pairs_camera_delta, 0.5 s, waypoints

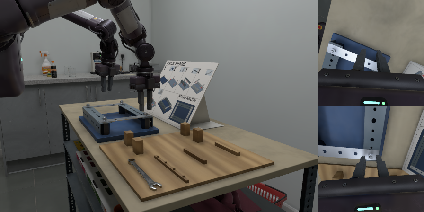R -52 5 999, 1 98 20, 80 -13 59, 24. L -254 -82 1256, -12 93 34, 69 -16 70, 24. Base. Camera 309, -1 -98 -20

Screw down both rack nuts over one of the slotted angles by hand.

R: position x=+0 y=+0 z=+1 rotation rx=+0.0 ry=+0.1 rz=+0.0 | L: position x=+68 y=+35 z=-11 rotation rx=-4.2 ry=-44.8 rz=-18.6 | base forward=+0 left=+0 turn_left=+0.0
